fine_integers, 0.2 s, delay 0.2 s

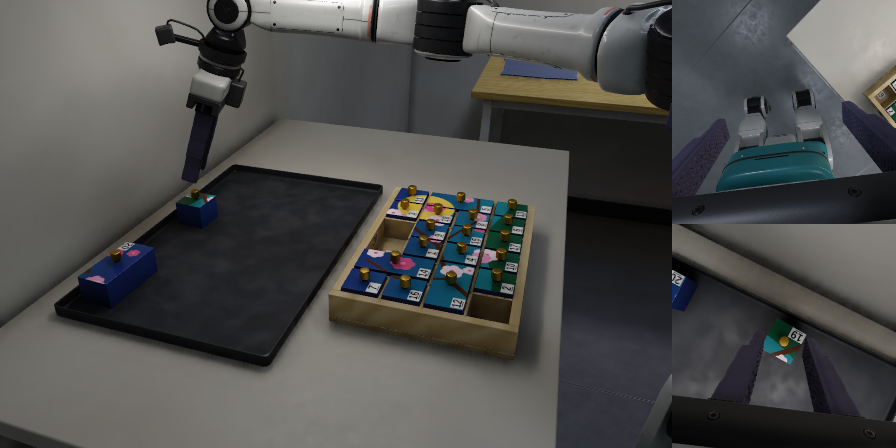R 376 -812 102, 26 -19 -95, -60 -80 -1, 44. L 301 -53 362, 0 0 -100, 0 -100 0, 128. Base. Camera 698 57 484, -50 -72 -48, -82 57 -1
37560,-81205,10176,28559,-9445,4752,4363,30132,-5286,36226,31393,32,14,12800,0,0,0

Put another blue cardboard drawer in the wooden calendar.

37599,-81441,9452,28474,-9436,4756,4363,30082,-5284,36236,31397,31,5,12800,-6,-3,-3
